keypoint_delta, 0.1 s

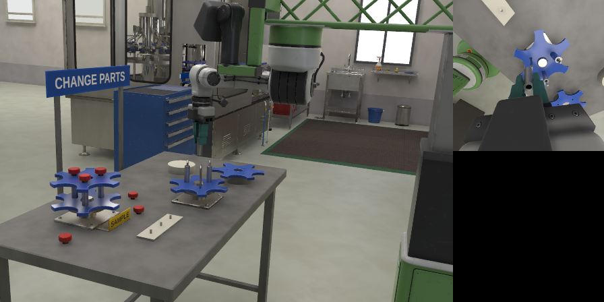R -75 359 1584, 0 100 -1, -63 1 78, 19. Base. Camera 604, 1 24 97, 100 -5 0

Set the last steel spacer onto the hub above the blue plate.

R506502512489500516513500486 B500500500
